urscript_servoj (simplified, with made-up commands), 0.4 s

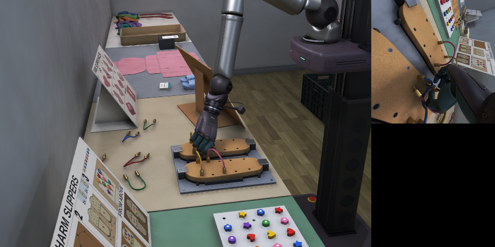R joints -8 69 15 94 -29 -17 -57, 569 228 40, 48 -17 -86, 9 99 -14, 12, tips 17 28 106, 17 66 108, 7 44 74, -10 40 66, -22 39 59. Torso joints 826. Base. Camera 737 1403 689, -10 -90 -42, -99 13 -4
servoj([-0.1366, 1.2094, 0.2680, 1.6335, -0.5090, -0.3013, -0.9954])
rq_move(224)
set_thumb([0.017, 0.028, 0.106])
set_index([0.017, 0.066, 0.108])
set_middle([0.007, 0.044, 0.074])
set_ring([-0.010, 0.040, 0.066])
set_little([-0.022, 0.039, 0.059])
set_torso([0.826])
set_base([0.000, 0.000, 0.0000])

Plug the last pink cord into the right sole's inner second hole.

servoj([-0.1346, 1.2107, 0.2694, 1.6331, -0.5110, -0.3015, -0.9956])
rq_move(247)
set_thumb([0.018, 0.034, 0.106])
set_index([0.018, 0.057, 0.108])
set_ring([-0.010, 0.040, 0.067])
set_little([-0.021, 0.039, 0.059])
